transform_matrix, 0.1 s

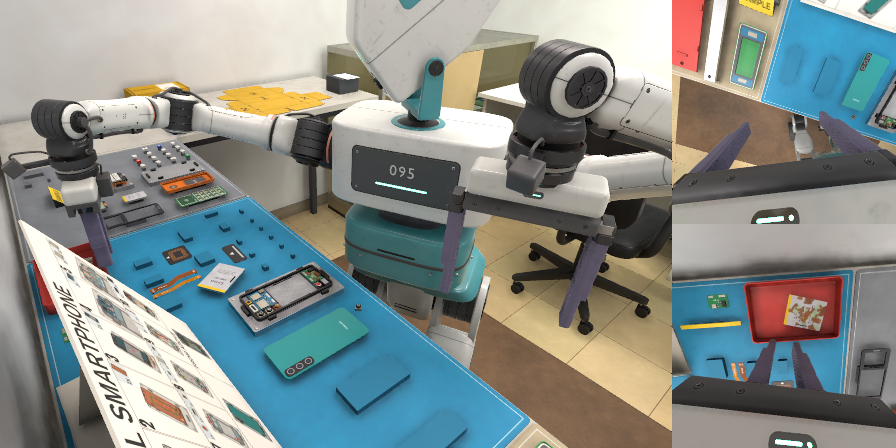R 443 -480 50, 1 -1 -100, -63 -77 0, 30. L 393 213 171, 0 0 -100, 0 -100 0, 128. Base. Camera 840 198 514, -77 -37 -52, -44 90 0
right matrix: 0.775 -0.632 0.012 0.443 -0.632 -0.775 -0.008 -0.480 0.014 -0.001 -1.000 0.050; gripper: 0.030
left matrix: 1.000 0.002 0.001 0.393 0.002 -1.000 0.000 0.213 0.001 0.000 -1.000 0.171; gripper: 0.128
base: 0.000 0.000 0.000

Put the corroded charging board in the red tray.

right matrix: 0.791 -0.612 0.013 0.420 -0.612 -0.791 -0.008 -0.431 0.015 -0.001 -1.000 0.050
left matrix: 1.000 0.002 0.002 0.393 0.002 -1.000 -0.001 0.213 0.002 0.001 -1.000 0.171
